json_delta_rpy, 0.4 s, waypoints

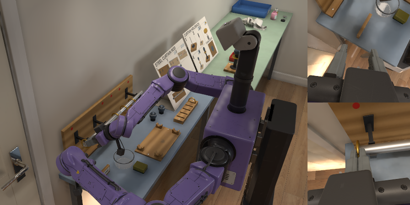R 589 174 169, 77 1 -64, -3 -100 -5, 5. L 512 318 175, 16 -59 -79, -96 -27 0, 45. Base. Camera -23 1049 1073, 30 -78 -55, -92 -38 4

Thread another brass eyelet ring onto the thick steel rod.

{"right": {"position": {"x": -0.7, "y": -6.1, "z": -6.4}, "rotation": {"roll": -0.1, "pitch": 0.2, "yaw": -0.1}, "grip": 0.22}, "base": {"forward": 0.0, "left": 0.1, "turn_left": 0.0}}
